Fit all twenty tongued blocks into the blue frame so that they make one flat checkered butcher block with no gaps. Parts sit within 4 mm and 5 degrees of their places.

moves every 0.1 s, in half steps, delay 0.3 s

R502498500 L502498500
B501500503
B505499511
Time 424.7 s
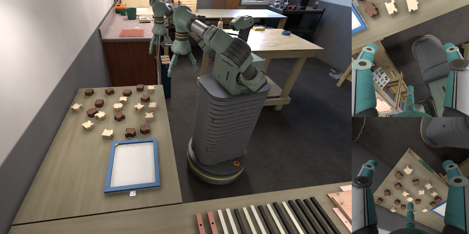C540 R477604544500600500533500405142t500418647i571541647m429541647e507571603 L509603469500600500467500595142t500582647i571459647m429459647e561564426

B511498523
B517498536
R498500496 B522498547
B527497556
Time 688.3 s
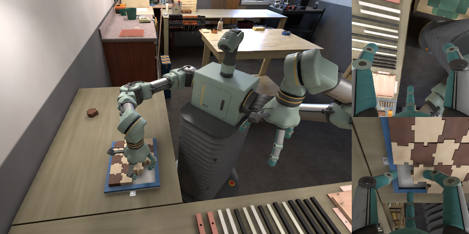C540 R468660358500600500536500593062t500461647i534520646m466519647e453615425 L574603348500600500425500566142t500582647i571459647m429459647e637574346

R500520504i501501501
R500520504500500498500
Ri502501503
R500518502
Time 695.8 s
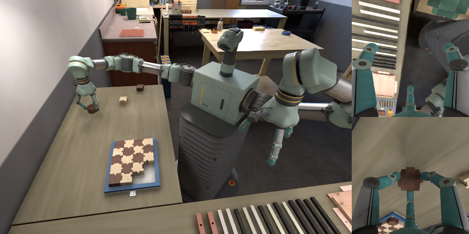C540 R388655454500600500587500549047t500468647i528517647m474515647e432613506 L574603348500600500425500566142t500582647i571459647m429459647e637574346

R624498382500472500500
R622498382500472500500
R622496382500472500500
R622496382500472498500
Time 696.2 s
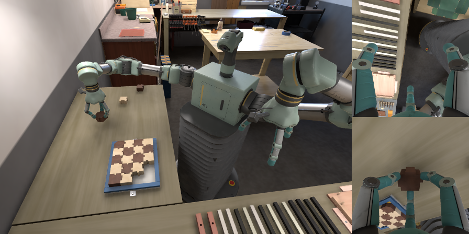C540 R407654434499600500578500562047t500468647i528516647m474515647e430614498 L574603348500600500425500566142t500582647i571459647m429459647e637574346

R622496382500472498500
R622498382500472498500
R620498382498472500500
R620498382498472500500
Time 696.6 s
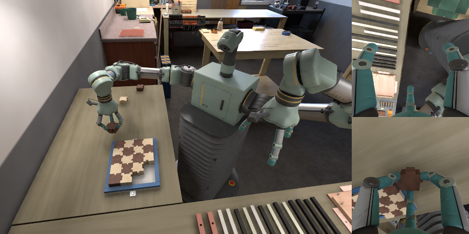C540 R428653413499600501567500574047t500468647i528516647m474515647e430614481 L574603348500600500425500566142t500582647i571459647m429459647e637574346

R620496382498472500500
R620498384500472500500
R614500389500474500500
R601504401500476500500
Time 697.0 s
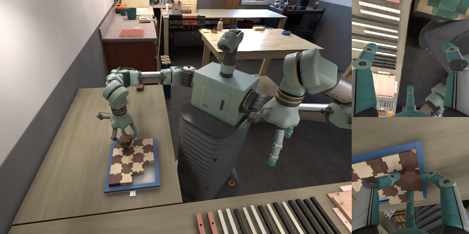C540 R449654393499600501554500584047t500468647i528516647m474515647e434614459 L574603348500600500425500566142t500582647i571459647m429459647e637574346

R577510425498482500500
R554516450498488500500
R530514474
R513510491
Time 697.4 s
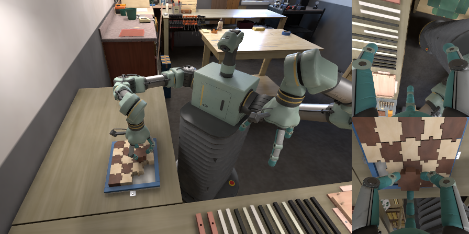C540 R468654373499600501540499592047t500468647i528516647m474514647e445612437 L574603348500600500425500566142t500582647i571459647m429459647e637574346

R504504498498498500500
R500500502
hold
hold
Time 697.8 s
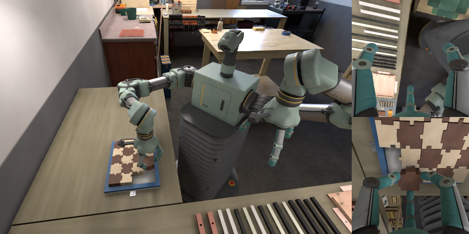C540 R475657366499600501535499594047t500468647i528516647m474515647e450613430 L574603348500600500425500566142t500582647i571459647m429459647e637574346

hold
Ri486488494m513492495
hold
R498498506
hold
R498498506
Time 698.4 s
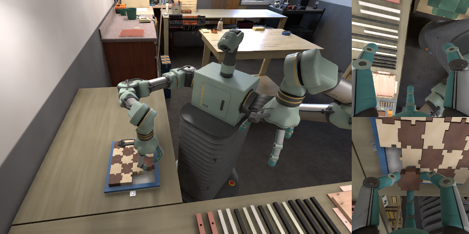C540 R475657366499600500534500594047t500468647i528516647m474514647e450613430 L574603348500600500425500566142t500582647i571459647m429459647e637574346

hold
hold
R502498504500502500500
R502500504
hold
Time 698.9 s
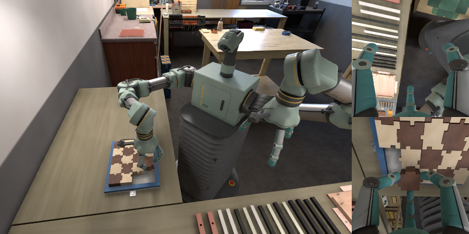C540 R475657366499600500534500594047t500468647i528516647m474514647e450613430 L574603348500600500425500566142t500582647i571459647m429459647e637574346

R500500504500502502500
hold
hold
hold
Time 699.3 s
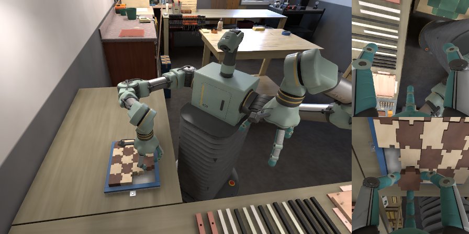C540 R475657367499600500535500594047t500468647i528516647m474514647e450614430 L574603348500600500425500566142t500582647i571459647m429459647e637574346

R502498502
R502500502
R500502502498500498500
R500504504
R500506504i485489493m512492495
R500506504500500500500
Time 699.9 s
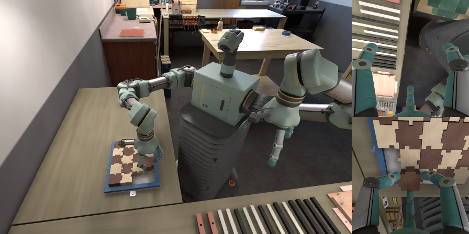C540 R475658367498600501536500593047t500468647i528516647m474514647e450614430 L574603348500600500425500566142t500582647i571459647m429459647e637574346

hold
hold
hold
R500502504
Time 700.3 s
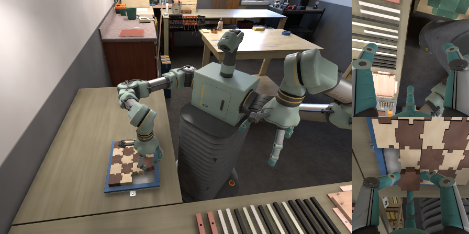C540 R475659367499600500536500593047t500468647i528516647m474514647e449615430 L574603348500600500425500566142t500582647i571459647m429459647e637574346

R500506504498500498500
R498512504
R498518504
R498522504
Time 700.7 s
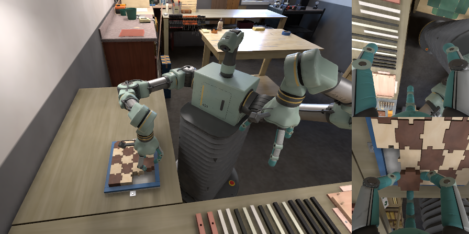C540 R475659367499600500536500593047t500468647i528516646m474514647e449615430 L574603348500600500425500566142t500582647i571459647m429459647e637574346

R498522504
R498520504
R498514504
R498514504
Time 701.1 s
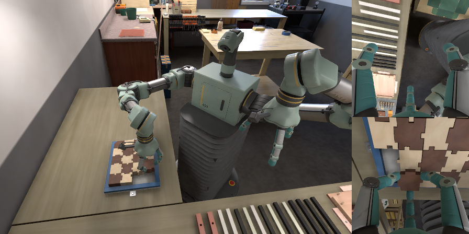C540 R475662367500600499535501594047t500468647i528516646m474514647e449617431 L574603348500600500425500566142t500582647i571459647m429459647e637574346

hold
Rt501514496i486490496m512493496
hold
hold
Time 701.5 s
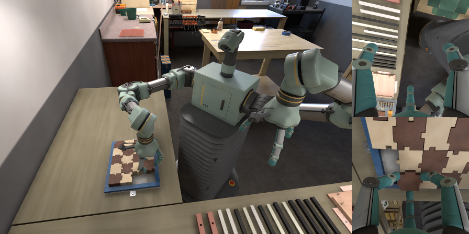C540 R475663367499600499535501594047t500467647i527516645m474514646e449618431 L574603348500600500425500566142t500582647i571459647m429459647e637574346

R498506502t500507498i493495499m506497498
R498500502t500499500i500499500m501500500e502510496
R498498502t500498500i501501500m499501500
R498496502t500497500i503501500m498501500
R498490502t500497500i504502501m497502500
R500482504t500495500i506503501m494504500
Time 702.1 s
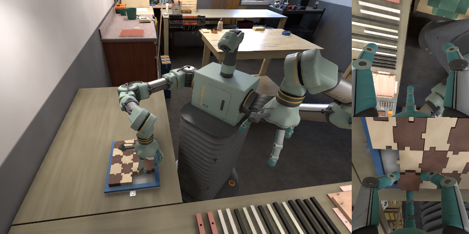C540 R475663367499600500535500594049t500466647i527516645m472514647e449618430 L574603348500600500425500566142t500582647i571459647m429459647e637574346

R502476502500500500500t500497500i506503501m495504500
R504474498i502501501
R511480489
R515488479m500501500
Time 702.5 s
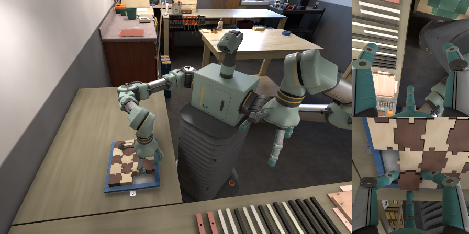C540 R475662366500600500536501593059t500461647i532519646m468517647e449618431 L574603348500600500425500566142t500582647i571459647m429459647e637574346

R518496477
R515500481
R509502489i501500500
R504506496
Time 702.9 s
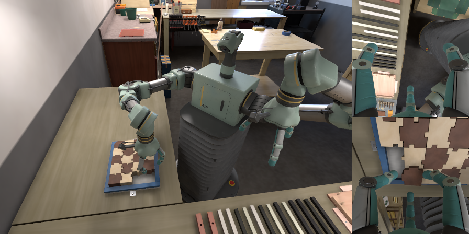C540 R477659364500600500536500593062t500461647i533519646m466519647e451615429 L574603348500600500425500566142t500582647i571459647m429459647e637574346

R500512502
R500518506
R498522506
R498526506
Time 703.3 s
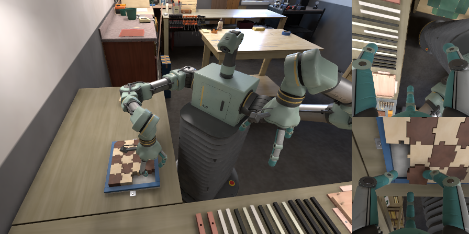C540 R478660362500600500536500593062t500461647i534519646m466520647e453615426 L574603348500600500425500566142t500582647i571459647m429459647e637574346

R500524504
R500520504
R500520504500500498500i501501502
hold
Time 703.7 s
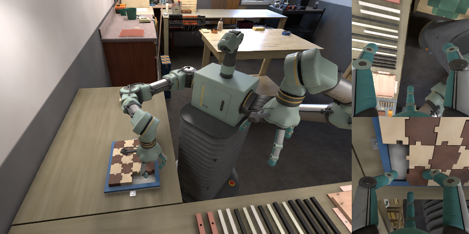C540 R478663362499600500536500593062t500461647i533519645m466520647e453618426 L574603348500600500425500566142t500582647i571459647m429459647e637574346

Ri501502504
Ri502502504
hold
Ri503503505
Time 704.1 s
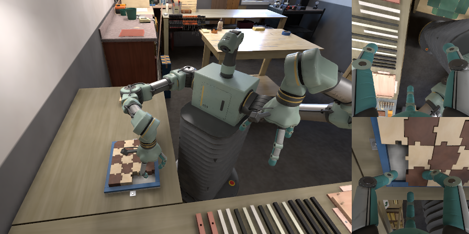C540 R478663362499600501536500593061t500461647i533518644m466520647e453618426 L574603348500600500425500566142t500582647i571459647m429459647e637574346

R500510502
R500496502
R499484508i504504504
R497470516496502496500
R487462539496508498500i504503501
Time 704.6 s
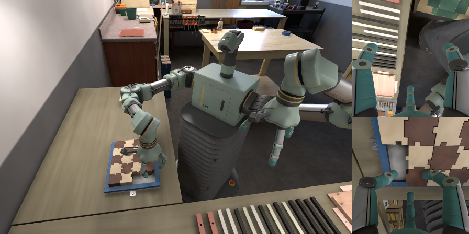C540 R478663362498600501536499593061t500461647i532518646m466520647e453617426 L574603348500600500425500566142t500582647i571459647m429459647e637574346

R475464570498516500500i500499498e456498555
R461476606498524500500i498498497
R451488635500530500500
R446496653500532498500
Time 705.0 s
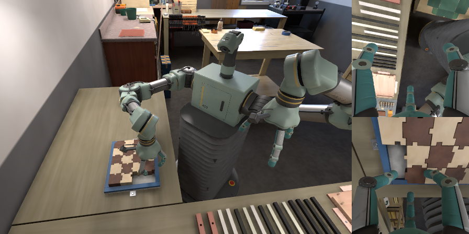C540 R477660364500600500537500593064t500461647i536522650m466520647e451615428 L574603347500600500425500566142t500582647i571459647m429459647e637574346

R447498661500534498500
R449498665502536500500
R451498665502536500500
R453498665502536500500e465518654
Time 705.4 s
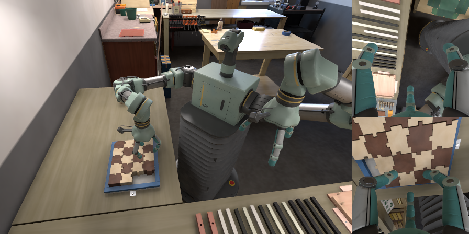C540 R470657384500600499551501586062t500461647i534520647m466520647e440617445 L574603348500600500425500566142t500582647i571459647m429459647e637574346

R455498665502536498500e477520663
R457498667502536500500e488516670
R461498668502534500500
R463498668502534500500
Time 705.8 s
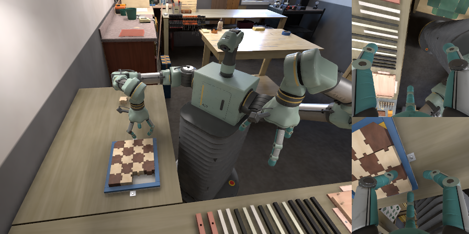C540 R461657411500600499568501573062t500461647i534520647m466520647e431620471 L574603348500600500425500566142t500582647i571459647m429459647e637574346

R467498666500534500500
R469498666500536500500
R471498668502536500500
R473498669502536500500
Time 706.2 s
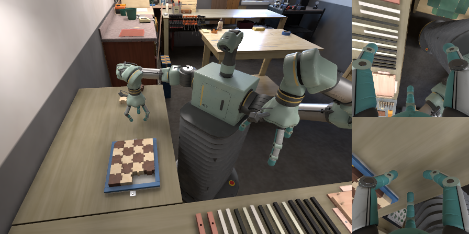C540 R454657436500600499580501560062t500461647i534520647m466520647e430622502 L574603348500600500425500566142t500582647i571459647m429459647e637574346

R475498669502536498500
R479496669500536500500
R481496669500536500500
R483496669502536500500e650470620
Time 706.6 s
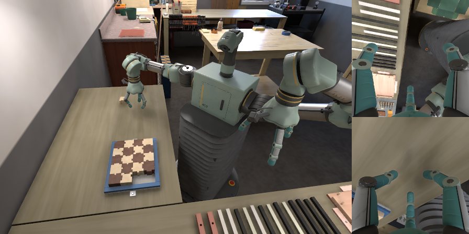C540 R448657465500600499591501542062t500461647i534520647m466520647e443621535 L574603348500600500425500566142t500582647i571459647m429459647e637574346

R485498667502536500500e648478598
R487502665502534500500e643482580
R489506662502534502500e632484561
R492514644502530502500e609492544
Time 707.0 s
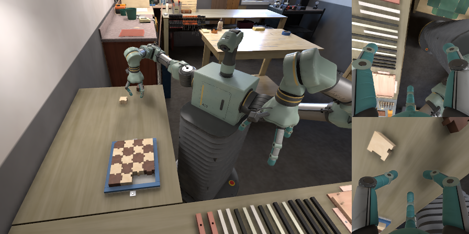C540 R444657497500600499598500519062t500461647i534520647m466520647e467615561 L574603348500600500425500566142t500582647i571459647m429459647e637574346

R496522614502524500500
R499524576500516500500
R499518540
hold
